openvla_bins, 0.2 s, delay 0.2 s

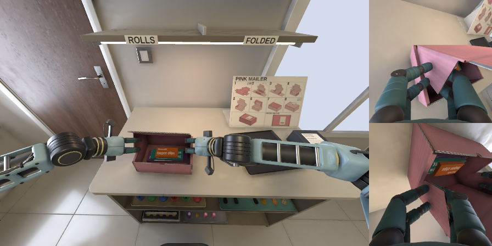R 27 91 512, -50 11 86, -87 -7 -49, 1, tips 18 -10 129, 19 7 131, -19 9 129, -19 -6 124. L -198 90 513, 50 10 86, 87 -7 -49, 0, tips 19 8 131, 19 -3 125, -19 -8 129, -19 6 131. Base. Head 0 41. Camera 525, 0 -75 -66

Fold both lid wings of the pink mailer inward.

129 139 115 124 123 132 61 128 122 129 128 138 128 128 137 130 128 116 132 128 128 128 128 128 128 0 128 128 128 128 128 128 128 128 128 128 128 128 128 128 128 128 128
